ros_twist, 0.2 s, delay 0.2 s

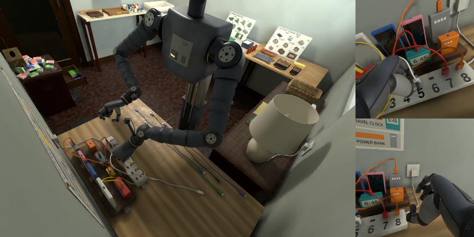R 470 -144 142, 58 31 -75, 75 -56 36, 18, tips 17 24 106, 17 70 107, 6 43 74, -10 40 66, -21 39 59. L 519 16 50, 3 -34 -94, -100 -4 -1, 0, tips 15 -38 124, 17 -57 125, 6 -45 64, -10 -42 55, -22 -40 52. Base. Camera 708 497 856, -56 -42 -72, -69 71 12

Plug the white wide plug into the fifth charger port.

right_twist: {linear: {x: 0.000, y: 0.000, z: 0.000}, angular: {x: 0.00, y: 0.00, z: 0.00}}
right_gripper: {position: 0.018}
right_thumb: {thumb_x: 0.000, thumb_y: 0.000, thumb_z: 0.000}
right_index: {index_x: 0.000, index_y: 0.000, index_z: 0.000}
right_middle: {middle_x: 0.000, middle_y: 0.000, middle_z: 0.000}
right_ring: {ring_x: 0.000, ring_y: 0.000, ring_z: 0.000}
right_little: {little_x: 0.000, little_y: 0.000, little_z: 0.000}
left_twist: {linear: {x: 0.000, y: 0.000, z: 0.000}, angular: {x: 0.00, y: 0.00, z: 0.00}}
left_gripper: {position: 0.029}
left_thumb: {thumb_x: 0.000, thumb_y: 0.000, thumb_z: 0.000}
left_index: {index_x: -0.005, index_y: -0.021, index_z: -0.002}
left_middle: {middle_x: 0.000, middle_y: 0.000, middle_z: 0.000}
left_ring: {ring_x: 0.001, ring_y: 0.003, ring_z: 0.015}
left_little: {little_x: 0.002, little_y: 0.001, little_z: 0.006}
cmd_vel: {linear: {x: 0.000, y: 0.000}, angular: {z: 0.00}}
